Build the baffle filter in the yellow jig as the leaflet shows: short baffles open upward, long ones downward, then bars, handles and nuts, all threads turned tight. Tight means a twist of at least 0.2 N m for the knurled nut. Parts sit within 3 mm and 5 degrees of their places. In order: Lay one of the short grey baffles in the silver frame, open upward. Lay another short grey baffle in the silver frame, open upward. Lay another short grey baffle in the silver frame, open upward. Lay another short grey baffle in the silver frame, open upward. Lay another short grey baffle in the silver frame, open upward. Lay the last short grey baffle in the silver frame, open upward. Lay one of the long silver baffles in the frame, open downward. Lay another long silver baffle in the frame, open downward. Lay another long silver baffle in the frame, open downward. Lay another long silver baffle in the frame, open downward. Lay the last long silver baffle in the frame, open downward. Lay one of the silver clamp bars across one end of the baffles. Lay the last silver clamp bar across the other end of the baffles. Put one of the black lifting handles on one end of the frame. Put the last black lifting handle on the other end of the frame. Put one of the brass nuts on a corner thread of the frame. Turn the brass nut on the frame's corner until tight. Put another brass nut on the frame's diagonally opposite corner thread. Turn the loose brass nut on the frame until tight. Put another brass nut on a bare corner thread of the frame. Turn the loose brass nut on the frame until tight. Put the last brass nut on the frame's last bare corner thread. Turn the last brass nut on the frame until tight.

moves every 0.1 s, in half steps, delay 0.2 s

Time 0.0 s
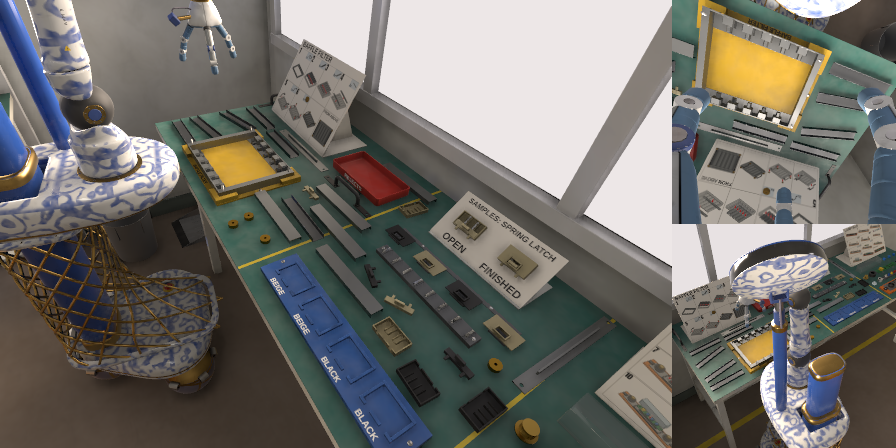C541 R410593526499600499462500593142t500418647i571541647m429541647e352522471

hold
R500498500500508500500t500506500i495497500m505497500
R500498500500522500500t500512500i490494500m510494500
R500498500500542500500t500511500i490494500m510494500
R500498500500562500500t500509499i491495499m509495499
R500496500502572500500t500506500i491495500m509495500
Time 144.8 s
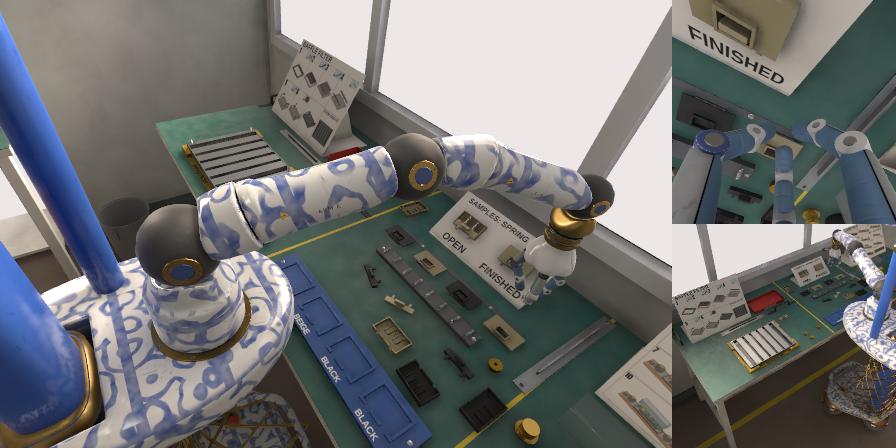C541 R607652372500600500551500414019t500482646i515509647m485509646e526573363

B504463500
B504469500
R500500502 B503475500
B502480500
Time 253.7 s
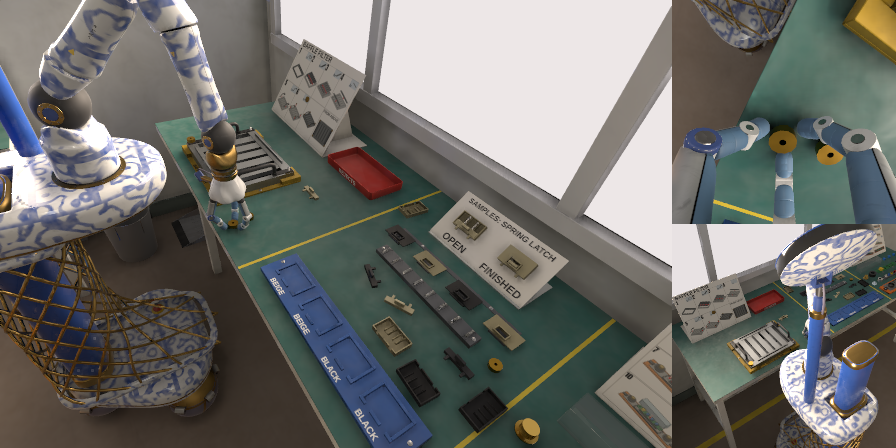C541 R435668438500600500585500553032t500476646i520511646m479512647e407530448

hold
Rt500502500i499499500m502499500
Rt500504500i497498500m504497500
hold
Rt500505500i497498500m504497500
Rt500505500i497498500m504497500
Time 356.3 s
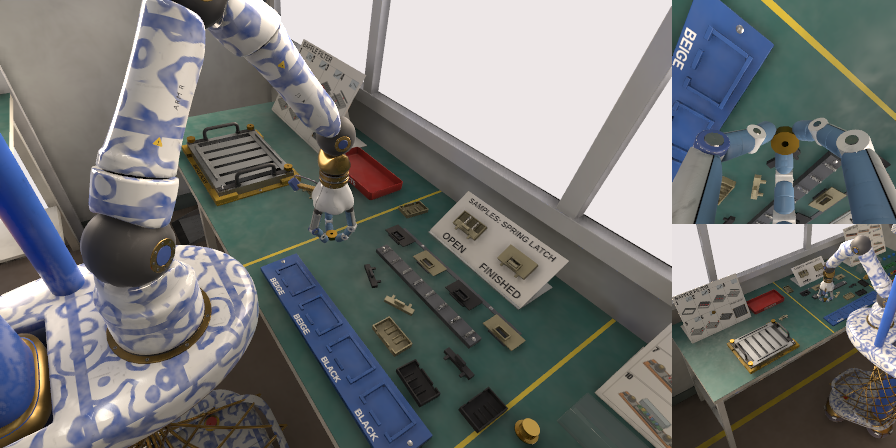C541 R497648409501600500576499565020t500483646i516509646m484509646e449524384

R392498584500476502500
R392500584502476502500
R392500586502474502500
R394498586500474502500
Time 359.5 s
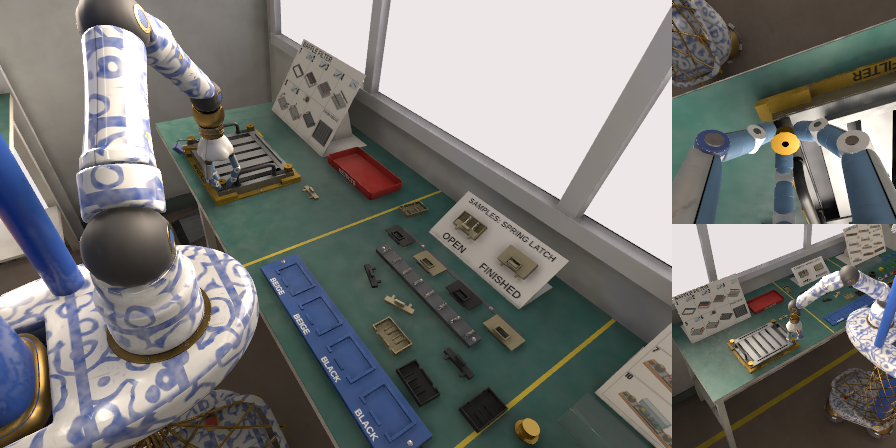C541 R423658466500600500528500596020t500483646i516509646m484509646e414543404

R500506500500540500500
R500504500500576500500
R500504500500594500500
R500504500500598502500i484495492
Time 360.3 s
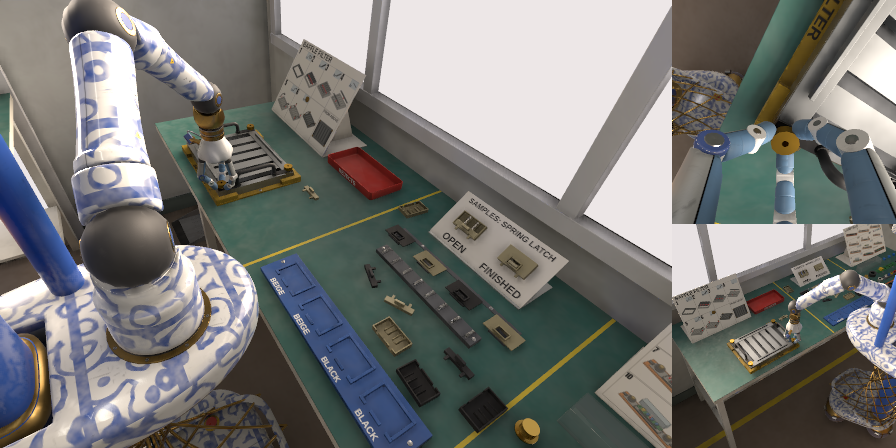C541 R423658466500600500588500547020t500483646i517508646m485510646e407546404

R500504500500560500500
hold
R500504498500504500500
hold
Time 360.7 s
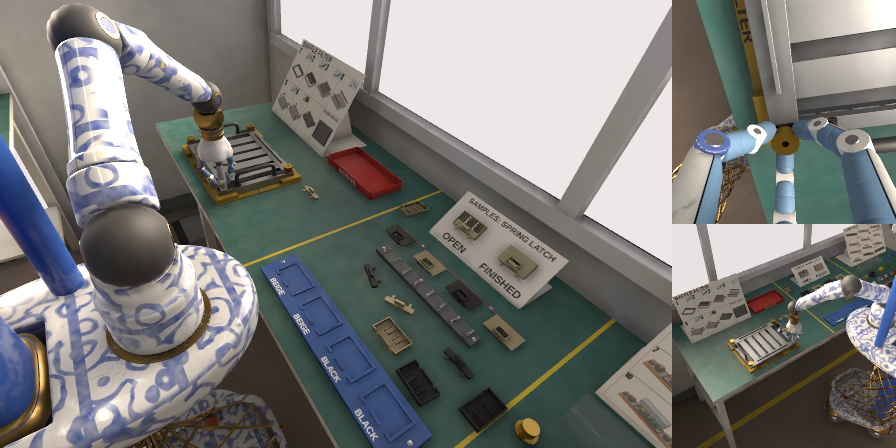C541 R423658466500600500599500487020t500483646i516508646m485510646e401548404

Rt500508496i487496494m511491493
Rt500503499i495499498m504497498
Rt500499500i501500500m499500500
Rt500499500i501501500m499501500
Rt500498500i501501500m499501500
hold
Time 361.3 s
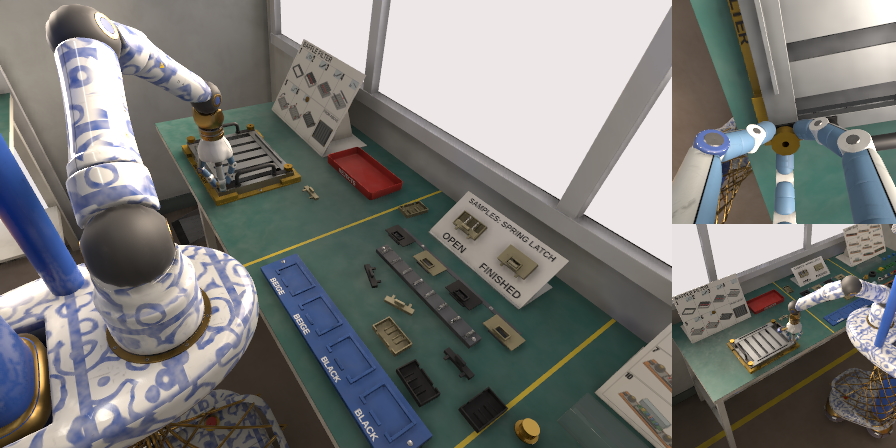C541 R423659466500600500599500486023t500482646i518509646m483511646e401548404

Rm499500500
R500496500
R500490500
R502480500
R504470499500492500500
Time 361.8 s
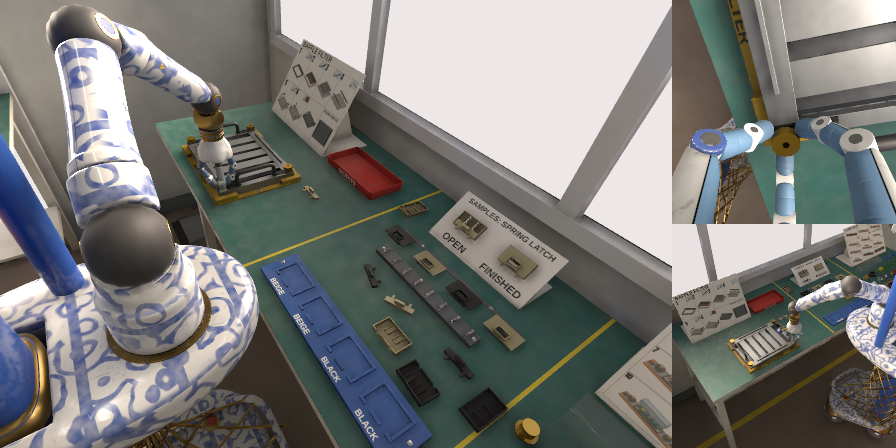C541 R423659466500600500599500486025t500480646i519510646m482511646e401548404

R504474499500452500500
R502484500500410500500t500499500
R500492500500388498500e528484500
R500496500500384498500t500499500i500501500m499500500e529488502
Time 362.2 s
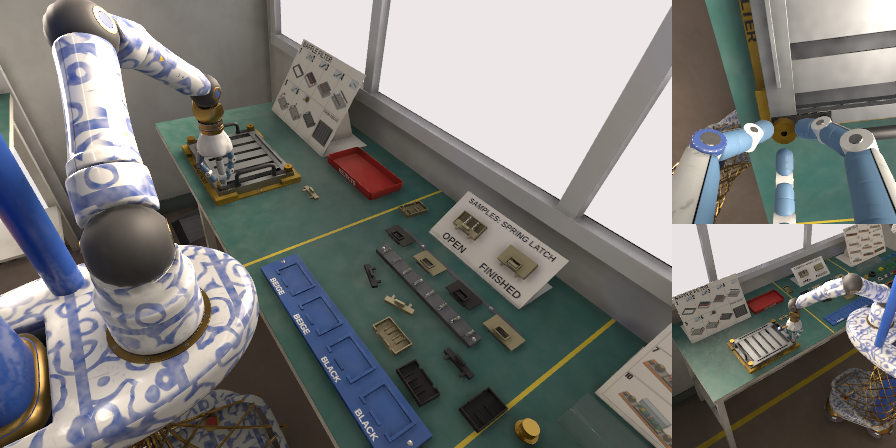C541 R423654466500600500600500509026t500480646i519510646m482511646e405544402

R500498500498382498500t500499500
R500498500498382500500
R500498500500382500500
R500500500500384500500
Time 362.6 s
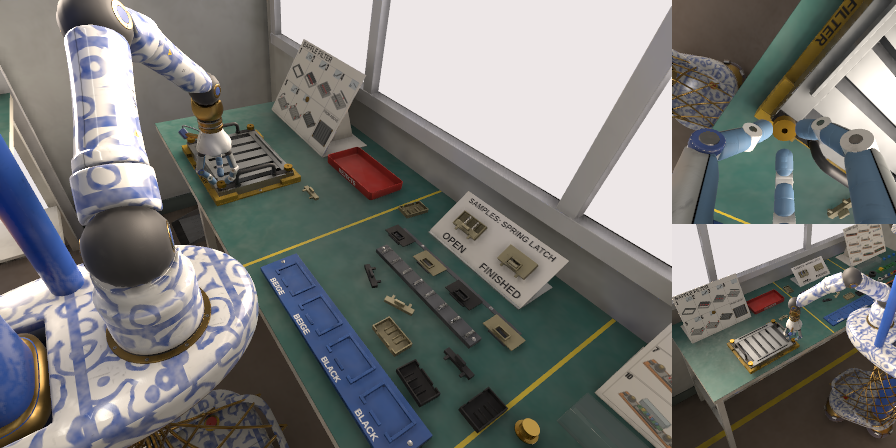C541 R423653466500600500567500574027t500479646i519511646m481511646e409542402

R500500500500384498500e531494503
R500500500500382498500
R500500500500382500500
R502500500500392500500
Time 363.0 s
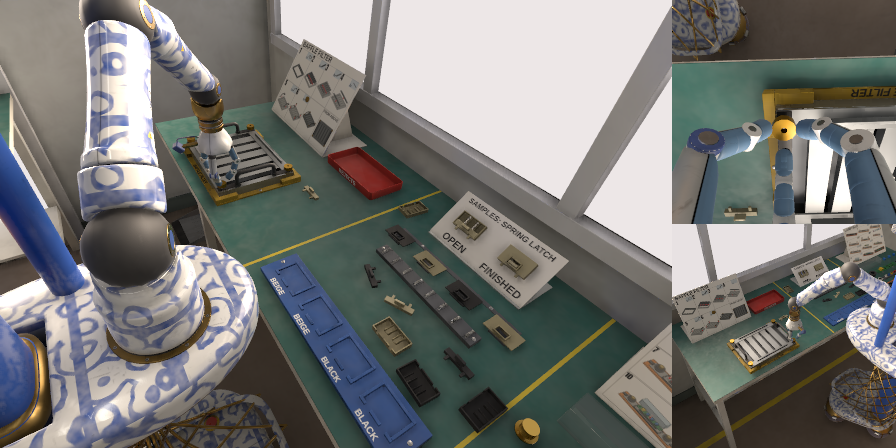C541 R423653466501600500477500597027t500478646i519511646m481511646e419539403

R500498500500432500500
R500498500500474500500
hold
R500500500
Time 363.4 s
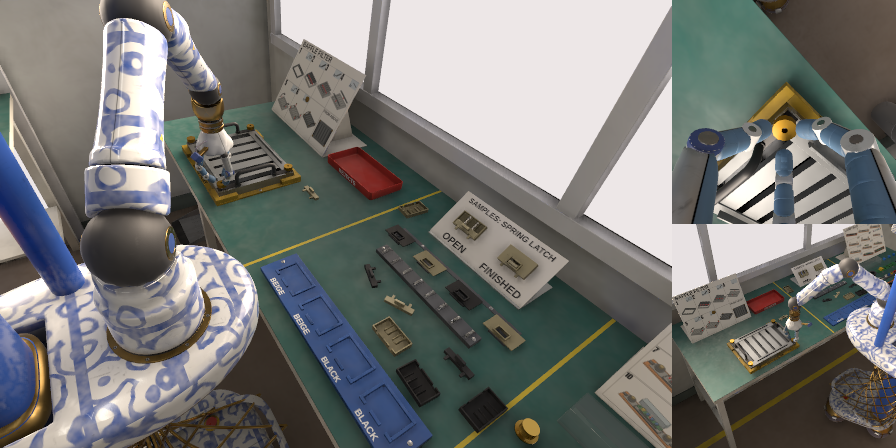C541 R423653466500600500424500565027t500478646i519511646m481511646e424539403

R500500498500492500500t500502500i499499500m502499500
R500500498500450498500t500508500i494496500m507496500e506502501
R500502500500406498500t500504499i497498499m503498499
R500500500500384500500t500513494i483490491m517490491
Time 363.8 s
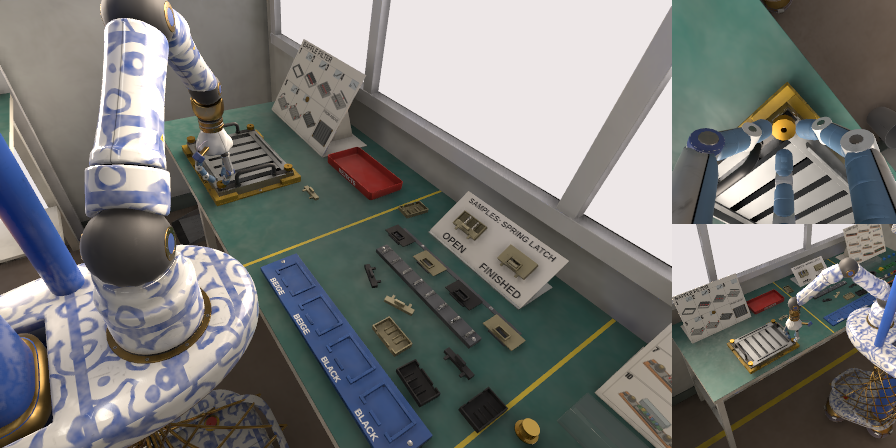C541 R423653466500600500420500560025t500480646i518511646m482511646e425539403

R500500500500380500500t500503500i498499500m503498500
R500500500500378498500t500500502i500500502
R500500500500378498500t500498503i503502504m497502504e531504503
R500500500500378500500t500501500i499499500m502499500
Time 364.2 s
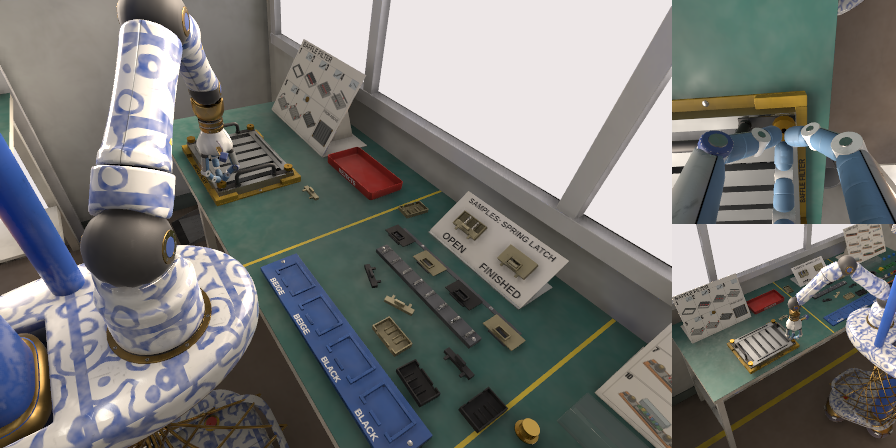C541 R423653466500600500402500481005t500489644i509505643m491505644e433539404

R500500498500386500500t500515492i481489488m519489488
R502500500500428500500t500501501i500500501m500500501
R500500500500474500500t500505498i493497497m507496496
R498508500t500501500i499500500m502500500
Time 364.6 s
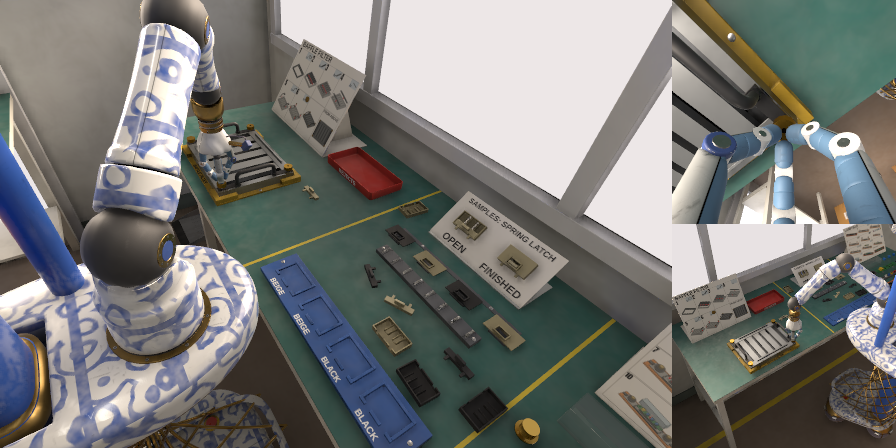C541 R423653466500600500448500414000t500492644i506503643m494503643e439540404

R500516500500508500500t500498501i503502502m497502502
R502512500500548500500t500497502
R500506498500592500500
R500506498500614500500t500497502m496501502e459496498
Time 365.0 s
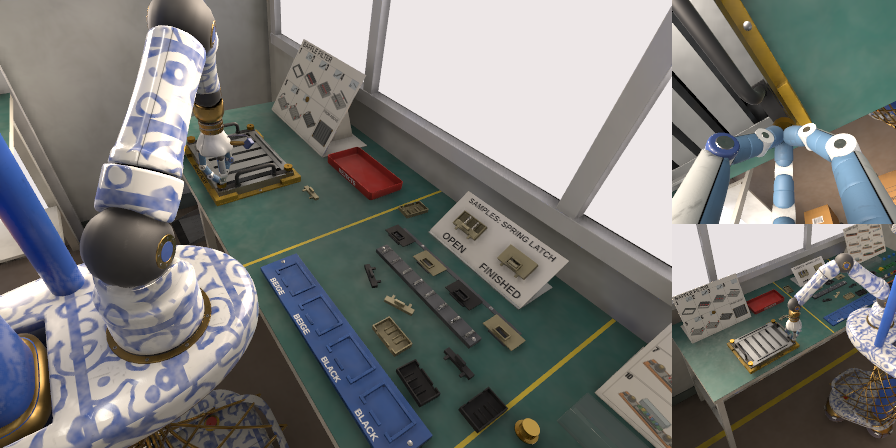C541 R423655466500600500451500413001t500491645i508504645m493504645e439541405

R500506498500620502500t500496502m496502502
R500506498500620502500i502502502m495502502
R500506498498620502500t500496502i502503502m495502502
R500508498498620500500t500495502m495502502
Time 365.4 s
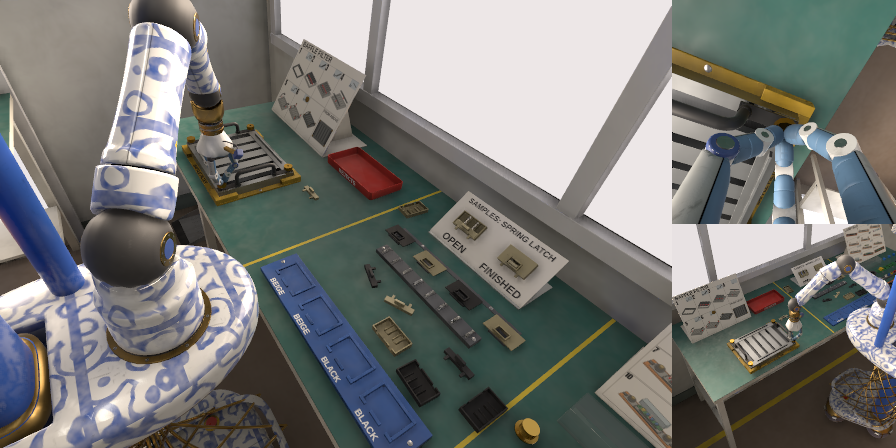C541 R423655467500600501405500469002t500491646i509504645m492505646e432540404

R500508498498620500500i503503502e456504501
R500508498500620502500e456506501
R500508498500620502500i504504502m495502502
R500508498500620502500t500495502
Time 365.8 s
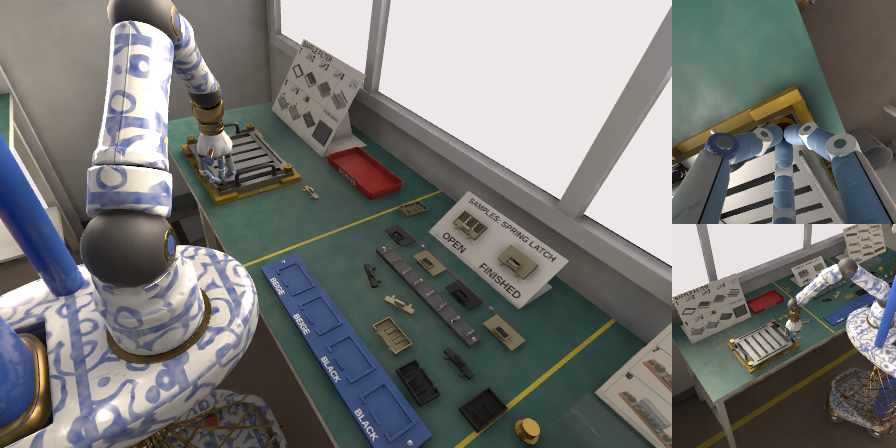C541 R423655466500600500420500560004t500490646i509504646m491505646e422540404

R500508500498620500500t500495503
R498508500498620500500t500494503
R498508498500620502500i504504503m495502503
R498508498502620502500t500494503e457512499
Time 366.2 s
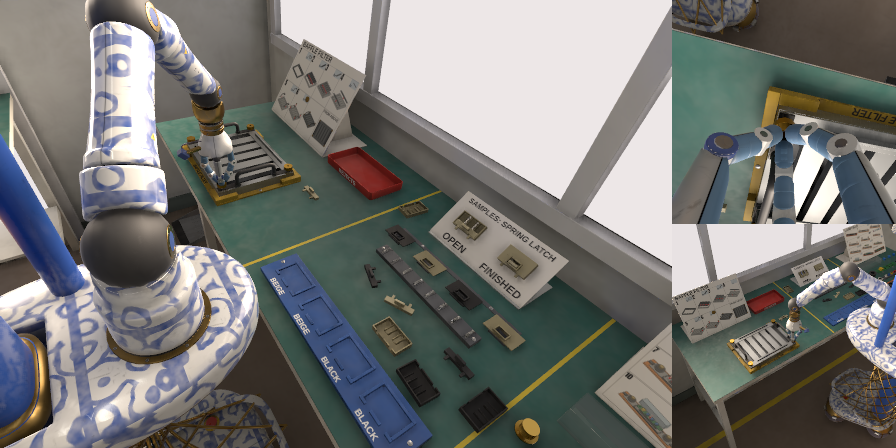C541 R423655466500600500494500600006t500490646i510505646m490506646e415541404

R498508498500620500500
R498508500500620500500
R500510500500620502500
R500510500500620502500
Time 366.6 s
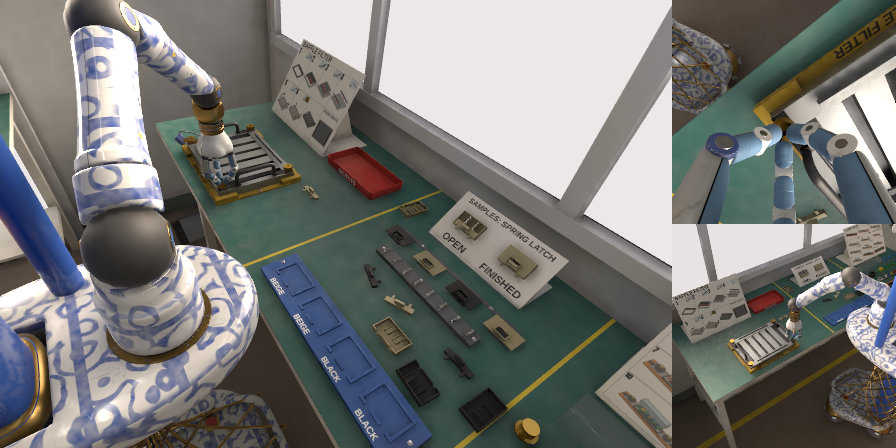C541 R423654466500600500564500577007t500489647i510506647m490506647e409543403

R498510500500620500500m497502502e458524501
R498510500500620500500e456528501
R498510500500620500500
R500510500500620500500i503502501
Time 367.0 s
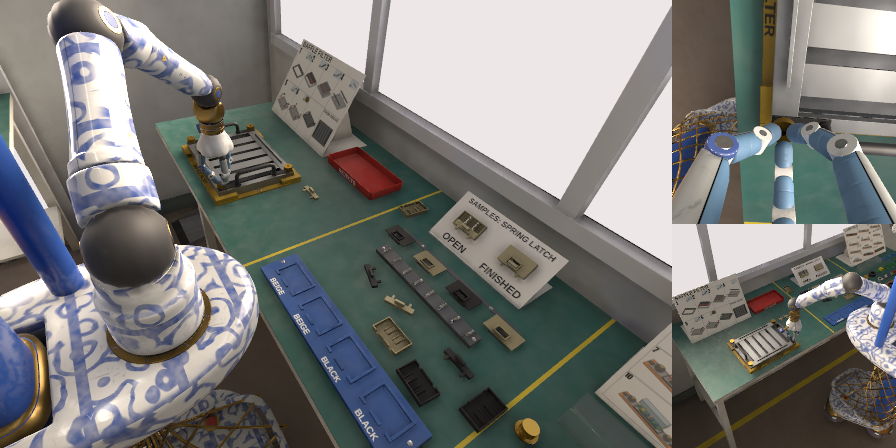C541 R423654466500600500600500502008t500488647i510506647m489506647e402546403

R500510500500612500500t500501499
R498510500500572500500t500504498
R500510500500530500500t500504498m497501501
R500510500i502502501
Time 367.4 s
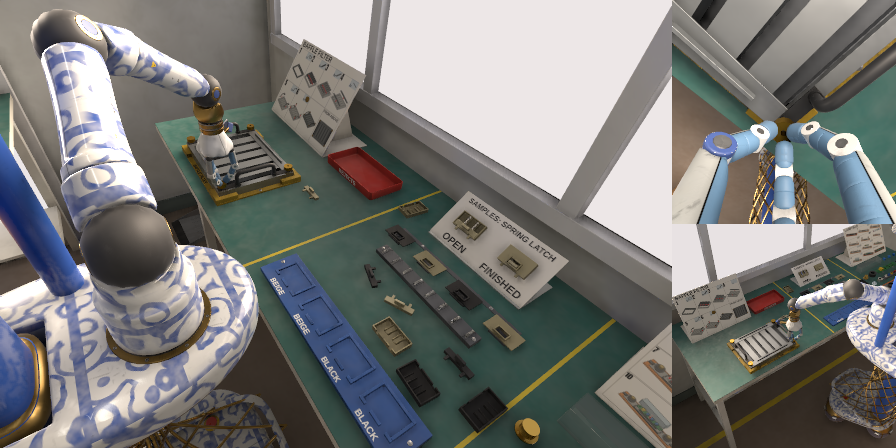C541 R423654466500600500563500422010t500485648i511506647m490506647e394551402

hold
R500508500
R500500500t500502499i501502502m497500502
R500494500500492500500
R500494500500452500500
